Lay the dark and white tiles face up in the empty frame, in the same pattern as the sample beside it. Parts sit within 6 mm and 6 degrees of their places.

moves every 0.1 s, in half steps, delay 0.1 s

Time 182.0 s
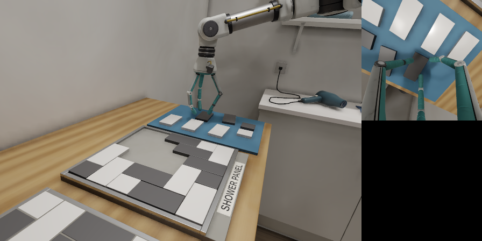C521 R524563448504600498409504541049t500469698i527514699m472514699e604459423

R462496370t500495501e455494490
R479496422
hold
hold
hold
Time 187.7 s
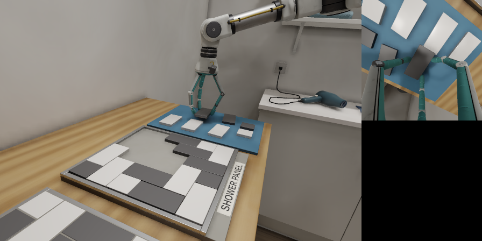C521 R526563451502600499408502539062t500461699i531519699m469519699e607459423

R451492346497502491500
R450496341497502491500
R450498341495500490500
R450496343495500490500
R450498343495500490500
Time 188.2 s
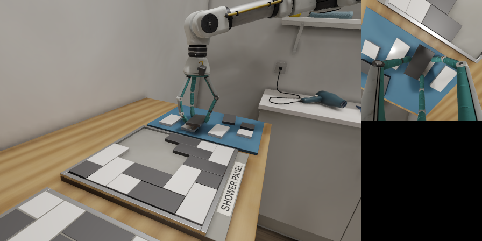C521 R516562422508600497409509539062t500460699i531518699m469518699e596459421

R450498341495500490500
R450498341495500490500
R450498341497502491500
R450500347496502492500
R454500355496502492500
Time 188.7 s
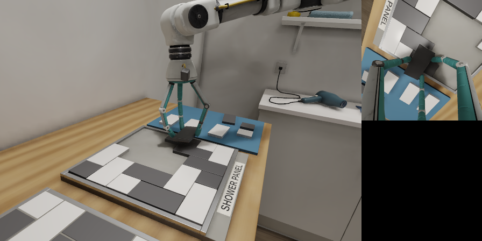C521 R506562392515599494409516539062t500460699i531518699m469518699e579461414

R462500376496500492500e412474448
R470500398e425470453
R477498427497500497500
R488498452
R495498475
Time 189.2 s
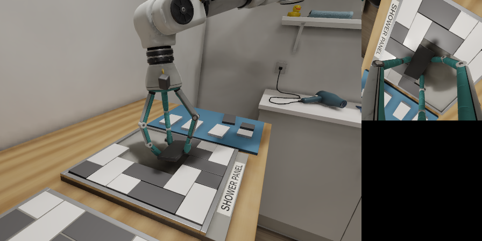C521 R499563371519598492410520539062t500460699i531518699m469518699e566458406

hold
R500498494500500500500
hold
hold
hold
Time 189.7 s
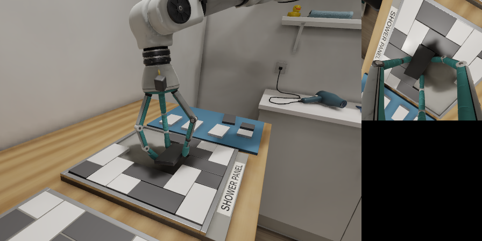C521 R498563369519598491410521539062t500460699i531518699m469518699e565458406

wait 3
R503498499
hold
hold
R500504500m501495500
R500510500501500498500
R500516500
R503518499
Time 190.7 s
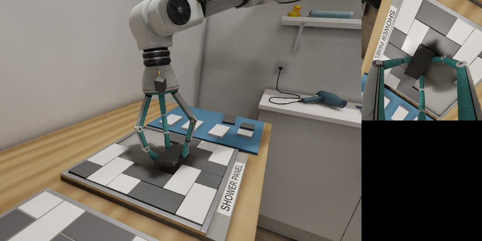C521 R498564370519598492410521539062t500460699i531518699m469519700e564459405

R503518499
R501514496
R501510496
Rt500506499i499497499m501496499
R501502498t500502500i500499500m500499500
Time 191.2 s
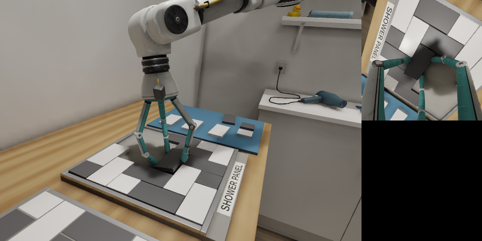C521 R498568370520598492411521539062t500460699i531518699m469518700e564461405

Rt500499500i501500500m499500500
Rt500499500i501501500m499501500
Rt500498500i502501500m498501500
Rt500498500i503502500m497502500
Rt500497500i505502500m495503500
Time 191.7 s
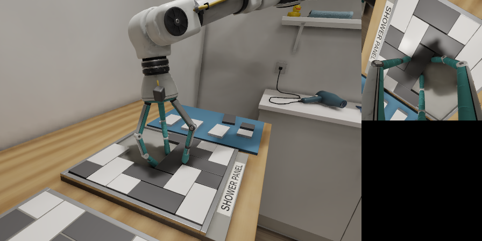C521 R498568370520598492411521539064t500458700i532519699m469518699e564461405

Rt500499500i505503501m495503501
Rm495503501
Ri504502501
hold
Rm496503500
Ri504502500
Rm496503500
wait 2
R503490499t500499500i505503501m494504501
R504480499
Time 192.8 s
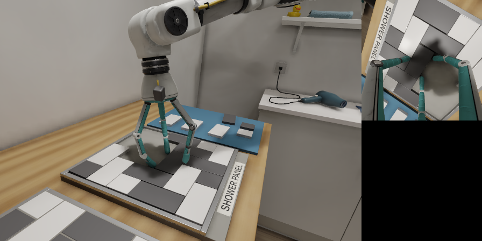C521 R498568370520598492411521539073t500456700i537521699m464521699e564461405

R511470510501502503500i504503501
R522464524i499500500m501499500
R538468550503502505500i497499499m503498499
R555474577504502508500m503497499
R573484599505504510500
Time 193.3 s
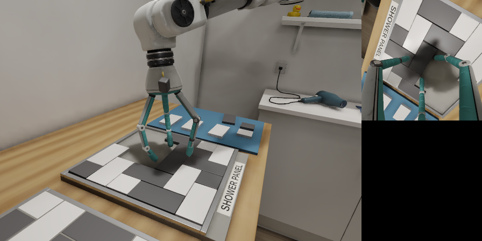C521 R502563374518598492411519540078t500456700i540523699m460523700e572458410

R585490614505504512500m501499500e621486562
R591494622506504513500e630490559
R594496627506504513500e637492550
R594498627506506513500e639502545
R594500627506506513500
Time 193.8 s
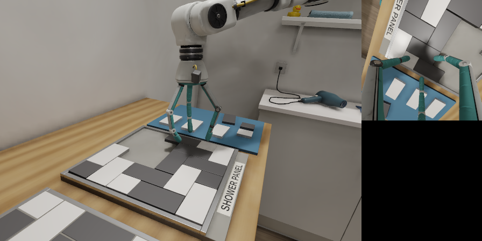C521 R517562397510599495410511543076t500456700i539523699m462522699e597456421

R591500622506504513500
R587506614507504511500
R574506597506504508500
R560504580506504506500
R543502556504502506500
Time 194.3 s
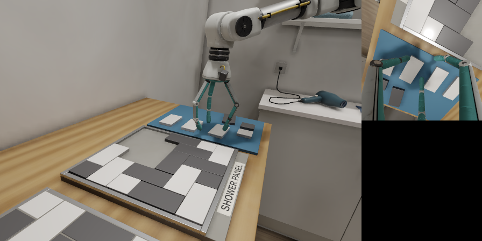C521 R533563420502600499411502546076t500456700i539523699m462522699e619459424

R529502534
R515500518
hold
hold
hold
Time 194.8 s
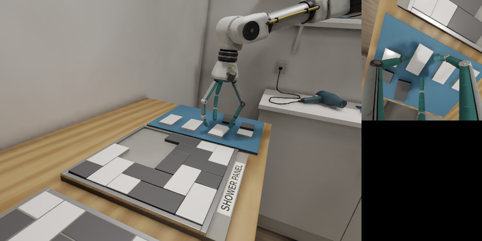C521 R537564426500600500412500547076t500456700i539523699m462522699e624459425

hold
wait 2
R502508494e502516501
R502516492500502500500
R502526492
R502528494
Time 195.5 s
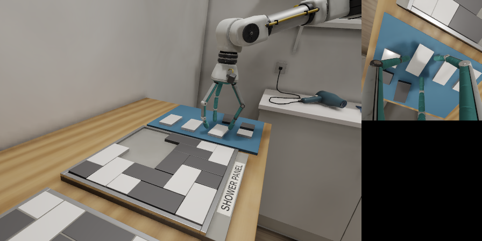C521 R538566426500600500412500547076t500456700i539523699m462522699e624461425

R501526496
R501518496
R501508498
hold
hold
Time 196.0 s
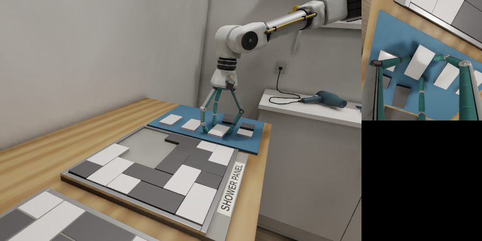C521 R538570426500600500412500548076t500456700i539523699m462522699e623462425

Rt500503500i498498500m502499500
Rt500505500i496497500m504498500
Rt500505500
Rt500505500i496498500m504498500
Rt500501500i499499500m501499500
Rt500505499i494496499m506496499
Rt500506499i493496499m507496499
Rt500507499m507496499
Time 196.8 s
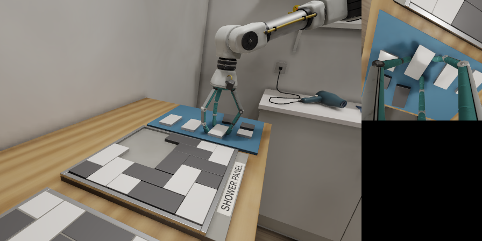C521 R538570426500600500412500548065t500461699i533520699m467520699e623462425

Ri496496500m504496500
Ri497495500m503495500
Rm502495500
Ri498495499
hold
R501498496
R497488491498504499500
R487476483498512499500i499495500m501495499
R465464464497526497500
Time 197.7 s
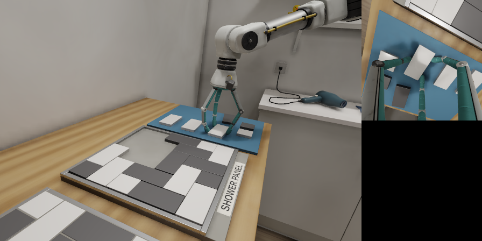C521 R537569425500600500413500549062t500461699i531519699m469519699e623462425

R444456444497542495500
R422460422496560492500
R404468406494574492500e392486488
R395480395492582493500e384492482
R392488392489586494500e381492477
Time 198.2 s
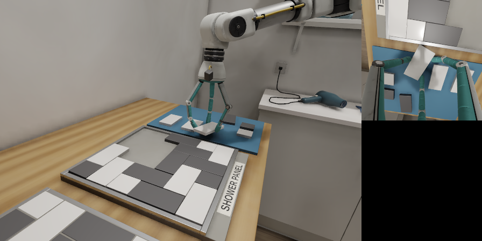C521 R523563412504600496437506578062t500461699i532519699m469519699e607460423

R393494390489588494500
R392496392489588496500
R393496390488588498500
R395498390488588498500
R398498394487584500500e417510463
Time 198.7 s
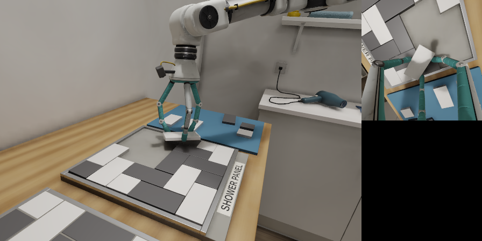C521 R501562391501599487491513599062t500461699i532519699m469519699e586461417

R404500400489580501500e422508462
R417500412491570503500e439504468
R435502429492558504500
R453498449495540503500
R471498466495526503500
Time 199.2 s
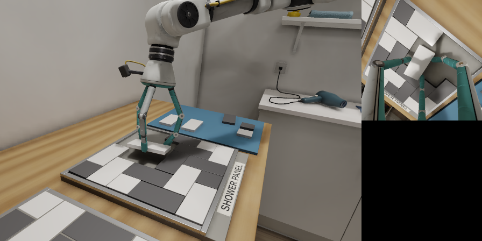C521 R485563375493598482534519592062t500461699i532519699m469519699e574461411

R485498481497514501500
hold
hold
hold
Ri499495499m500495500
hold
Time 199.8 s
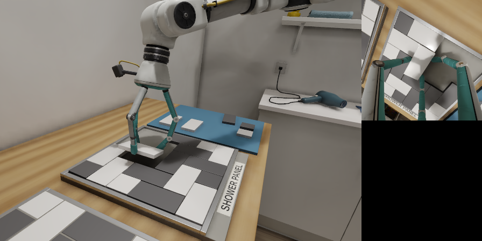C521 R483563373492598481539521590062t500461699i532519699m469519699e572462411

hold
R501504496e501514503
R502510494501500503500
R502516494
R502516494
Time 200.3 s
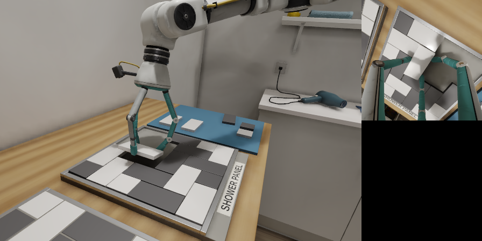C521 R483565373492598481539520590062t500461699i531519699m468519699e573464411

R501516496
R501514496
R501510496
R501506496t500505500i499496500m501496500
Rt500502500i500499500m500499500
